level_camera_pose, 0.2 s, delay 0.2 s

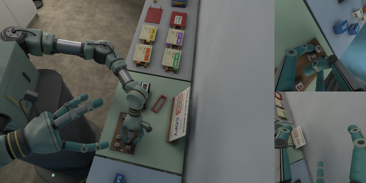R -107 431 187, 86 20 48, 52 -32 -79, 142, tips 0 -82 147, 71 41 147, -71 41 147. L -34 893 252, -14 77 -62, -17 -63 -75, 39, tips 0 -28 102, 23 -14 146, -23 -13 147. Camera 959, 0 86 51, 100 0 0
R473608297586520548552468421142t500500500i500500500m500500500 L492723313486577438483437425039t500500500i500500500m500500500

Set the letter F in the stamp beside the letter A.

L491724313486577438483436425039i501500500
